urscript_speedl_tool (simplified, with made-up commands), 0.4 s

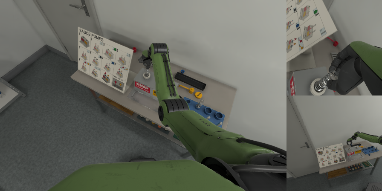R 21 619 564, 0 100 0, -30 0 95, 17, tips 15 31 123, 23 62 125, 6 63 125, -10 43 56. Base. Camera 865, 0 87 50, 100 0 0

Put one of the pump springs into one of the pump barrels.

speedl(in_tool([0.000, 0.002, 0.036, 0.00, -0.01, 0.00]), a=5)
rq_move(251)
set_thumb([0.000, 0.000, 0.000])
set_index([0.000, 0.000, 0.000])
set_middle([0.000, -0.002, -0.001])
set_ring([0.000, 0.000, 0.000])
set_base([0.000, 0.000, 0.000])
